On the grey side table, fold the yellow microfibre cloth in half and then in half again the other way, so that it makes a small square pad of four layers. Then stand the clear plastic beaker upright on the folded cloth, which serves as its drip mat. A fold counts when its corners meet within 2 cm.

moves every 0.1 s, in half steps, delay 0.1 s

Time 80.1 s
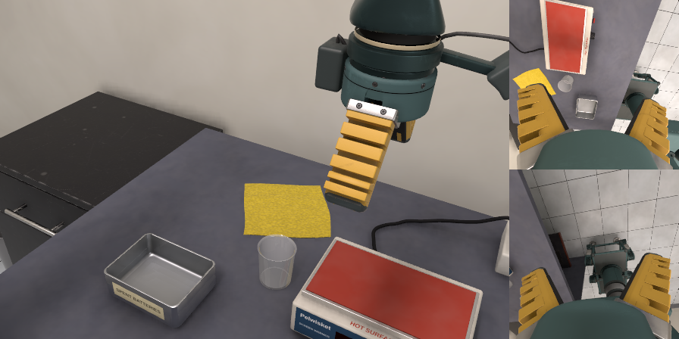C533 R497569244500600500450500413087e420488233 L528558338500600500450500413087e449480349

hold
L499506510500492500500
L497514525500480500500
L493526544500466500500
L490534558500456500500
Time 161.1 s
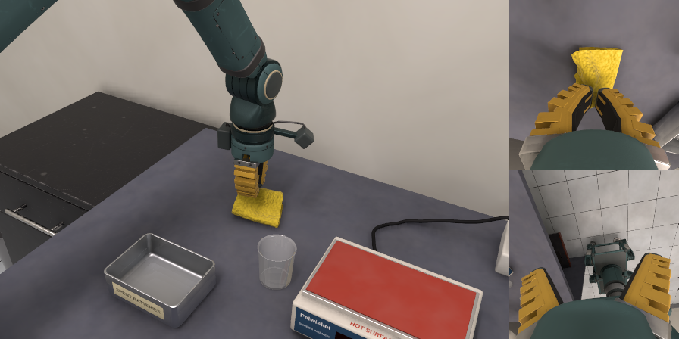C533 R497569244500600500450500414087e419488233 L501618417500600500470500405006e465505373

L491464475
L491460475
L493458476
L494456480
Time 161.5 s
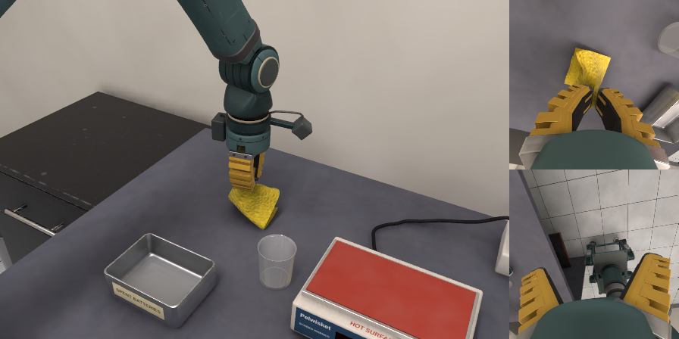C533 R497569244500600500450500414087e419488233 L500610412500600500470500405006e461498369

L494456483
L496454487500500500493
L497454492
L499458496
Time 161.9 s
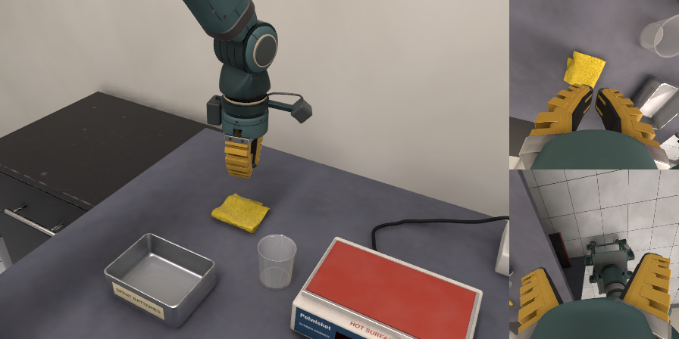C533 R497569244500600500450500414087e419488233 L499601408500600500470501405006e455491366

L499468496
L500482497
hold
hold
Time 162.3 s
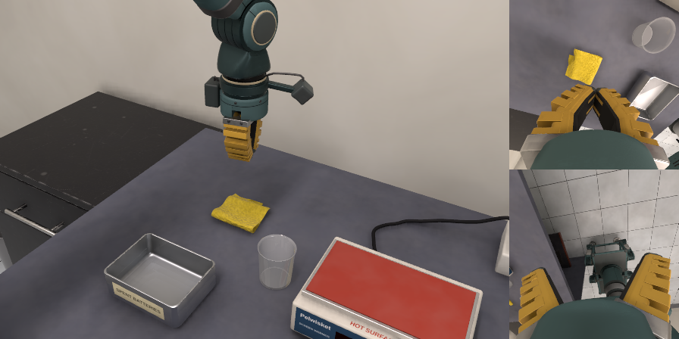C533 R497569244500600500450500414087e419488233 L498595408500600500470500405000e453489365

hold
hold
L499520510499504501510
L496542521497510500517
L493566533496514501500
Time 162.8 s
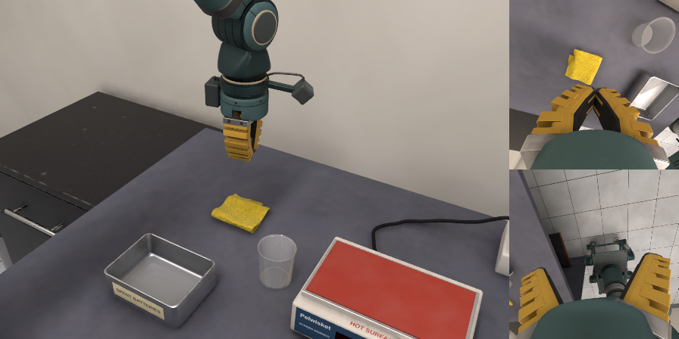C533 R497569244500600500450500414087e419488233 L498598409499600500468500405001e456492367

L493578538496518501520
L492588542494520503500
L492588542494520503505
L493572535496516501500
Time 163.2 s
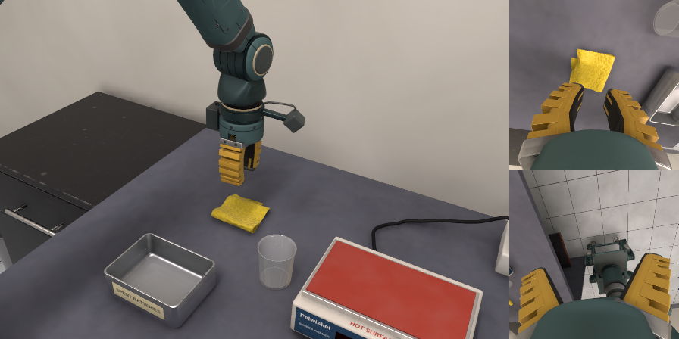C533 R497569244500600500450500414087e419488233 L497614417498600496456495410035e463505376

L494552525497512500500
L497528514
hold
hold
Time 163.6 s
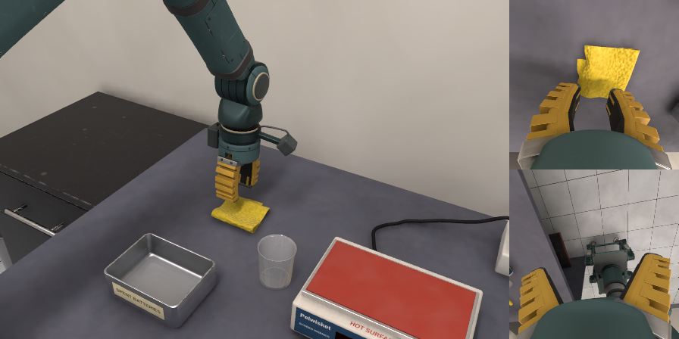C533 R497569245500600500450500414087e419488233 L496624422497600494449493414036e464511380

hold
hold
L499512499500500500497
L499522499
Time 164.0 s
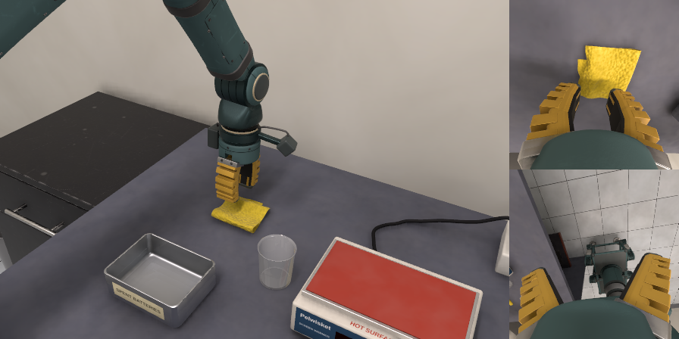C533 R497569244500600500450500414087e419488233 L496624422497600494450494414036e464511380

L499528499
L501524501
L500522500
L500520500
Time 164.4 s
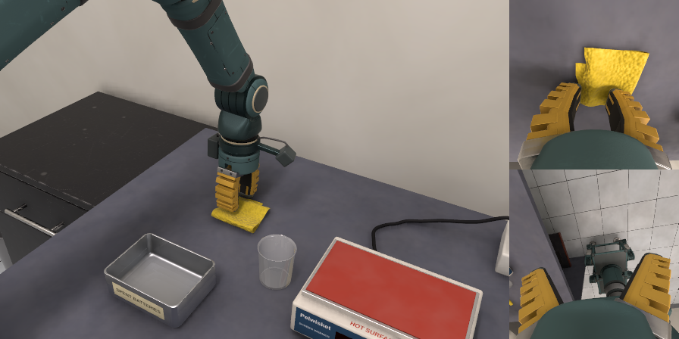C533 R497569244500600500450500414087e419488233 L496630421497600494450493414035e466515382

L500512500
hold
L500504500500500500492
hold
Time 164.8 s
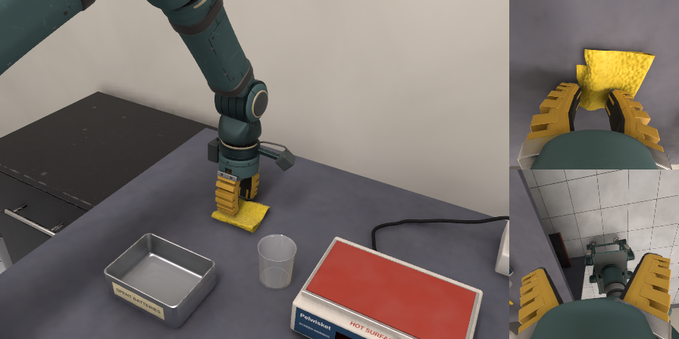C533 R497569244500600500450500414087e419488233 L496631422497600495450494414034e466516382

hold
hold
L500504497499500501494
hold
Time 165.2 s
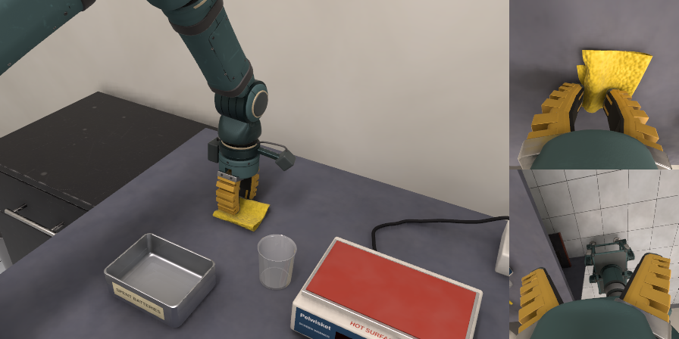C533 R497569244500600500450500414087e419488233 L496631422497600495450494414025e466516382

hold
hold
L500504500500500500493
hold
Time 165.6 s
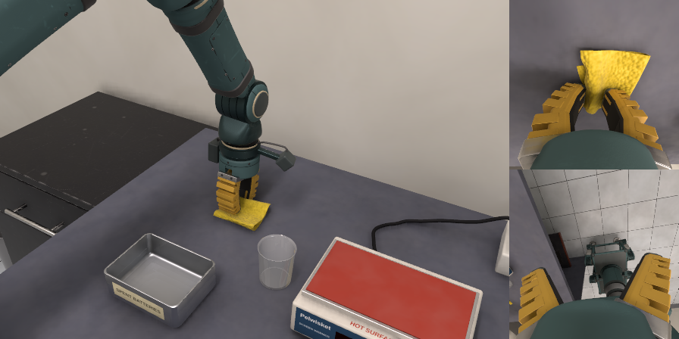C533 R497569244500600500450500414087e419488233 L496631422497600494450493414020e466516382

hold
hold
hold
L499502499500500500496
L499500499503500497490
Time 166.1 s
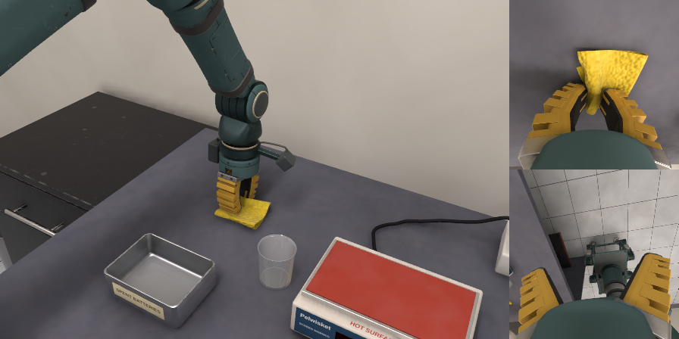C533 R497569244500600500450500414087e419488233 L496631422497600494450494414018e466516382

L500496497508500494491
L500494497511500494494
L501496499507500496494
hold
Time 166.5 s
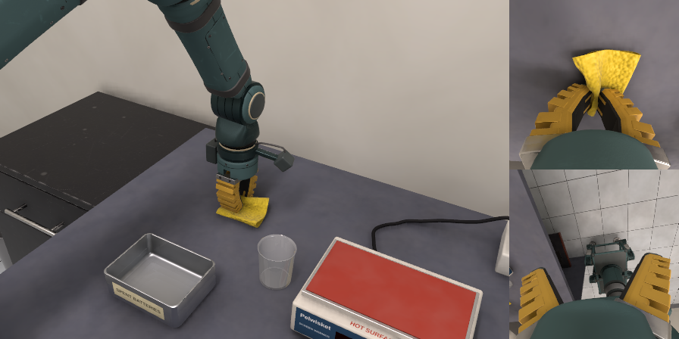C533 R497569244500600500450500414087e419488233 L496630421500600500449500414006e466513381

L499500501
hold
hold
L500500500500500500490
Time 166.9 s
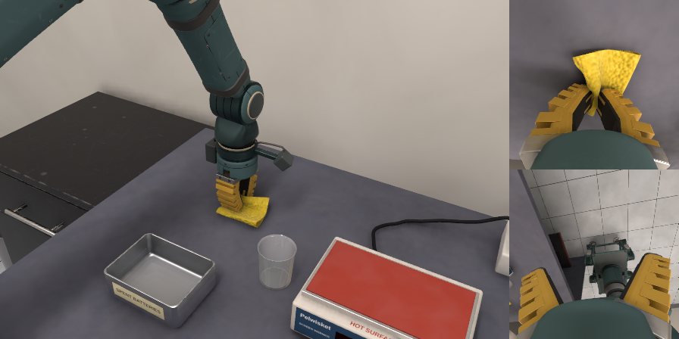C533 R497569244500600500450500414087e419488233 L496630421500600500450500414006e465513381

hold
hold
L500502500499500501513
L500504500
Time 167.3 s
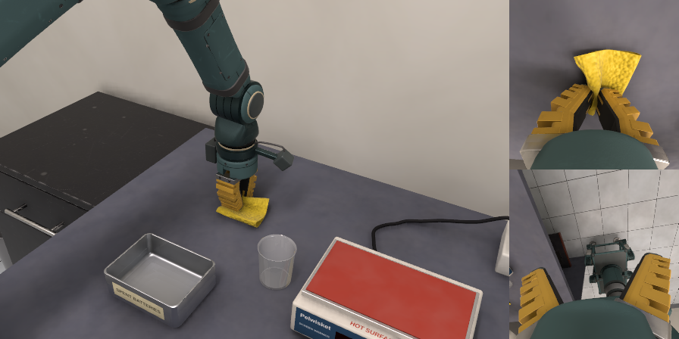C533 R497569244500600500450500414087e419488233 L496630421500600500450500414004e465513381

L500508500493500504500
L500508500490500507519
L501506501492500506500
L501504501
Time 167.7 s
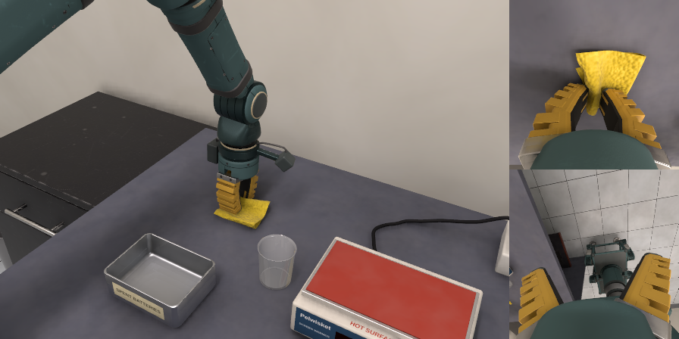C533 R497569244500600500450500414087e419488233 L496631422497600495450494414020e466516382

hold
L500502500500500500504
hold
L500504500500500500504
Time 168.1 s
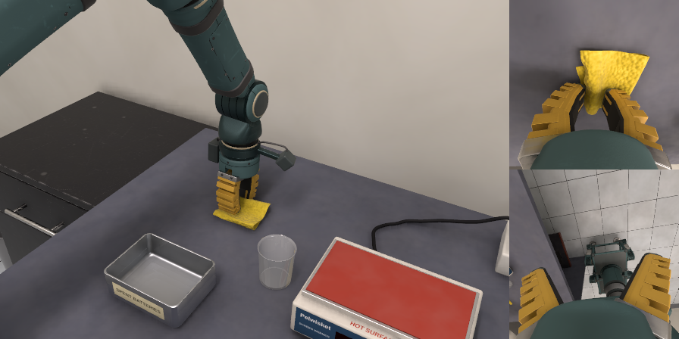C533 R497569244500600500450500414087e419488233 L496631422497600494450494414026e466516382

hold
L500502497500500500504
hold
hold
